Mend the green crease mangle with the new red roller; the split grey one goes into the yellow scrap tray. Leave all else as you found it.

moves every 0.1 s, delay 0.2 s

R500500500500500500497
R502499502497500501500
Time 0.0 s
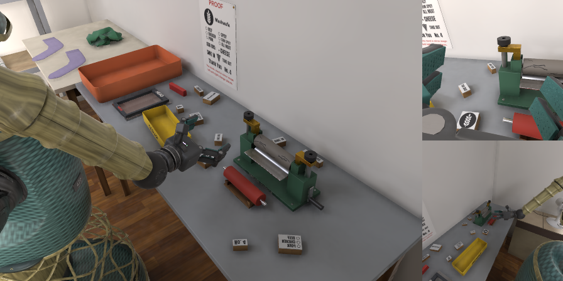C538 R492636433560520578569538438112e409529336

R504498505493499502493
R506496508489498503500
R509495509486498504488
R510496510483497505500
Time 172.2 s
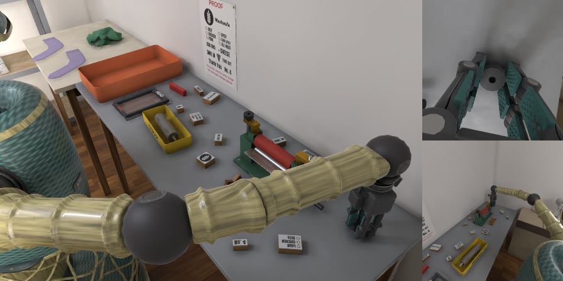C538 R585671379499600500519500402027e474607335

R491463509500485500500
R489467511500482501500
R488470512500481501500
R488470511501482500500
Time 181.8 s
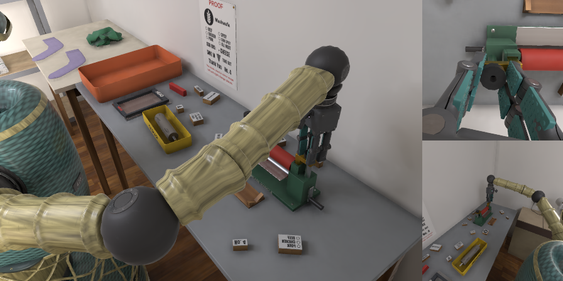C538 R557635408500600500469500595029e469599330

R500500500500512500500
R500500501500525500500
R500500501500537500500e496488502
R500500501500546501500
R500500501499551501500
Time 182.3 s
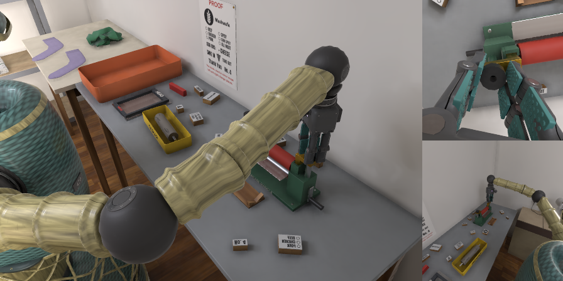C538 R557635408500600500494500600029e469598330

R500500501500551501500
R500500501500551501500
R500500502499551501500
R500500502499551501500
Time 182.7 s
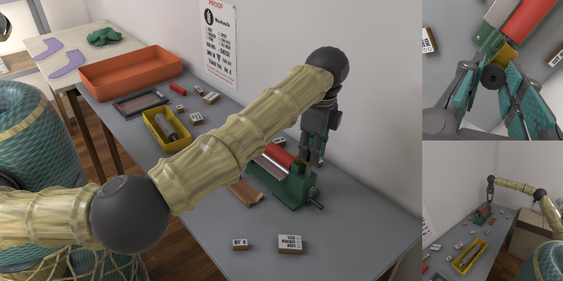C538 R557635408500600500565499576029e467593330

R501500502499552501500
R501500502500551502500
R501500502500551502500
R501500502500551501500
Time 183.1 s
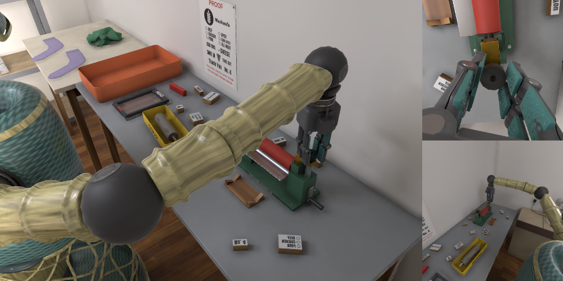C538 R557635408501600500600499509029e465588331

R502500502500551501500
R502500502500551501500
R502500502500551501500
R502500502500552501500
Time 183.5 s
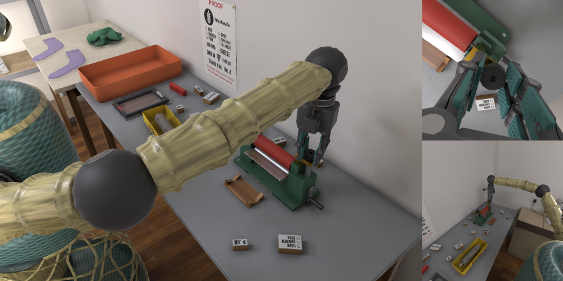C538 R557635408500600500577500436029e463583333

R502500502500553501500
R503500502500554500500
R503500502500554500500
R503500502500554500500
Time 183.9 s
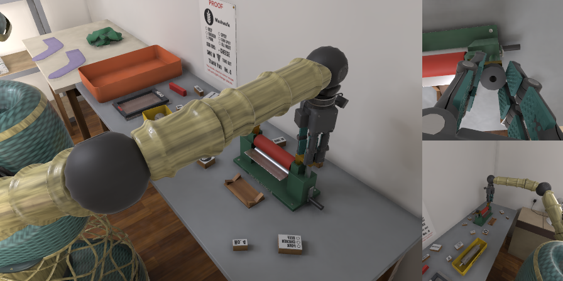C538 R557635408500600500498500400029e460575337

R502500501500554500500
R502500501499553500500
R502500501499554501500
R502500501499554501500
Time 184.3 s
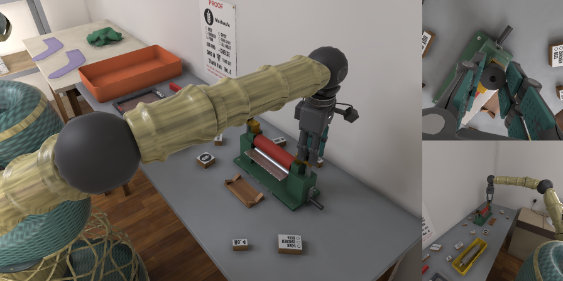C538 R557635408500600500433500426029e458571340

R502500501499554501500
R502500501499555501500
R502500501499554501500
R501500501500549501500
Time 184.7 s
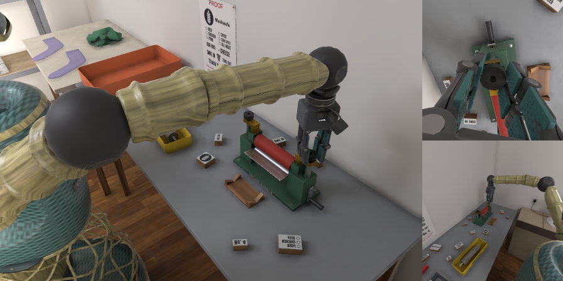C538 R557635408501600500400501499029e455564345

R501500501500539501500
R501500502500526501512
R501500502500512501500
R501500502500503501500
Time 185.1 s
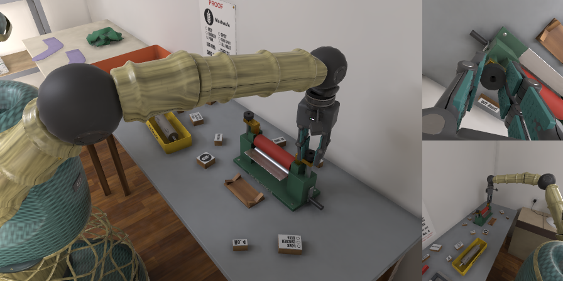C538 R557635408501600500421501561029e452558352

hold
R499499500500496500500
R499499500500485500500
R500500500500472500500
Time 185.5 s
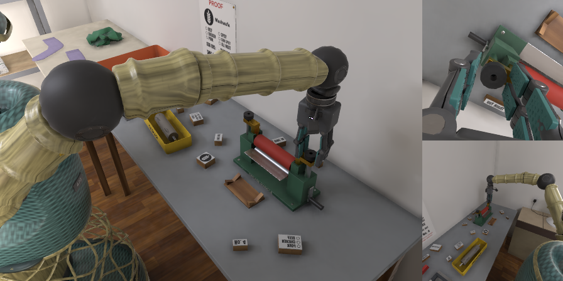C538 R557635409500600500424500565041e452558354

R500500499500458500500
R500500500501449500500
R500500500501447499500
R500500500500447499500
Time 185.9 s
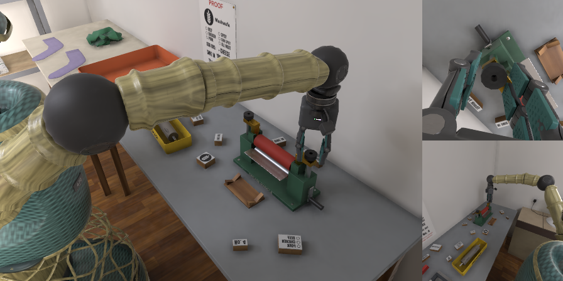C538 R557635408500600500402500521041e454561350

R499500500500446499500
R500500500500446499500
R500500500500446500500
R500500500500446500500
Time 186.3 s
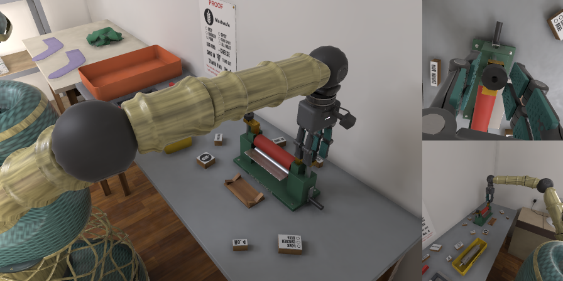C538 R557635409500600500418500443041e457568343

R500500501501446500500
R499500500501446499500
R500500500500446499500
R500500500500447499500
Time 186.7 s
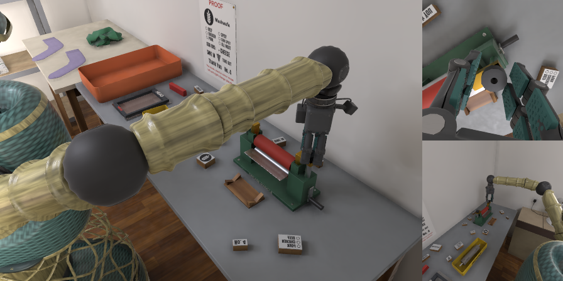C538 R557635409500600500486500401041e460575338

R500500501500448500500e504511495
R499500500500449500500
R500500500501449499500
R500500500501449500500
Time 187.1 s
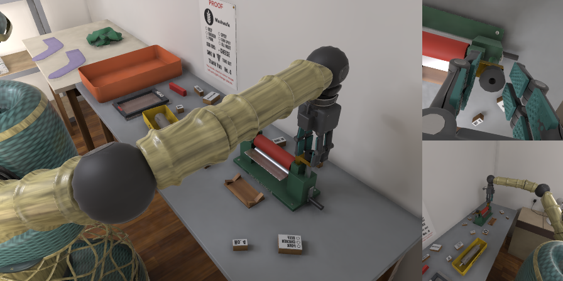C538 R557635409500600500562500421041e463581335

R500501500500449500500
R500500501500449499500
R499500501500448499500
R500500500500448499500
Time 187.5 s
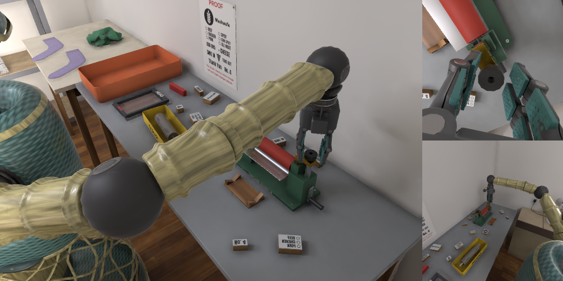C538 R557635409500600500599500487041e465586333

R500500500500449500500
R500500500500448500500
R500500500501448499500
R499500500501449499500
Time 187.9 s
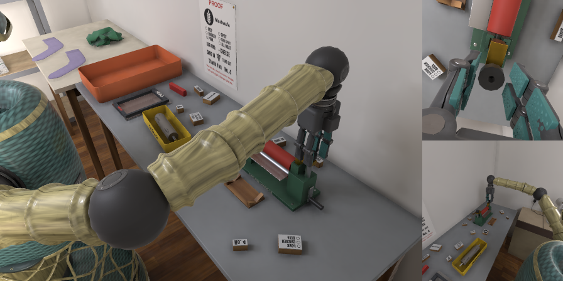C538 R557635409500600500579500561041e466591331

R499500500500449500500
R500500500500449499500
R500500501500455499500
R500500500500466500500
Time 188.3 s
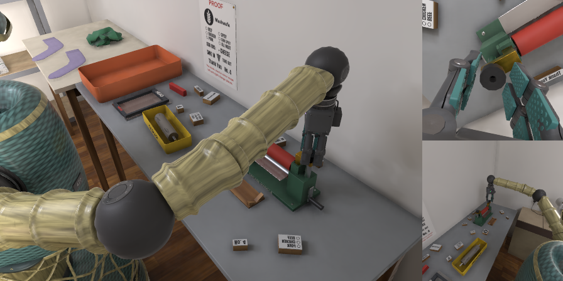C538 R557635408500600500513500599041e468595330

R500499501500478500500
hold
hold
R500500500500500500479
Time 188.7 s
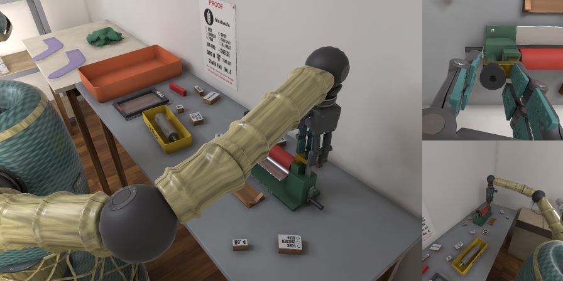C538 R557635409500600500469500595041e469598330

R500500500
hold
hold
hold
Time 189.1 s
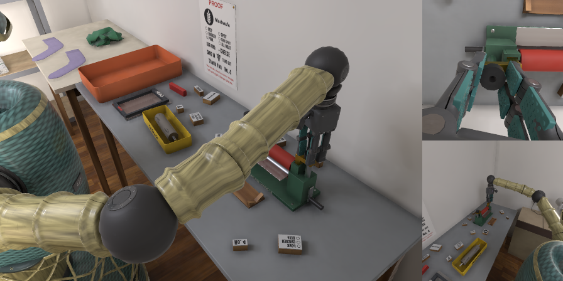C538 R557635409500600500468500595028e469598330

R500500500500500500492
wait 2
R500500500500512500500
R500500500500525500500e497491501
R500500500500537501500
R500500501500547501500
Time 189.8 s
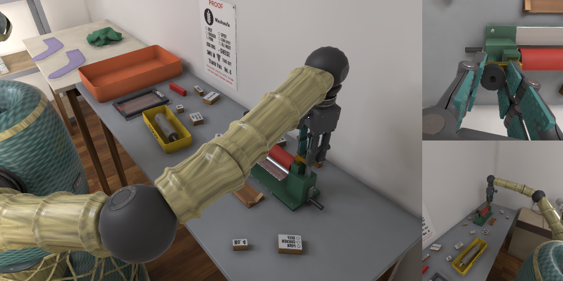C538 R557635408500600500475500597027e469597330

R500500501500551501500
R500500501500552501500
R500500501499552501500
R500500501499551501500
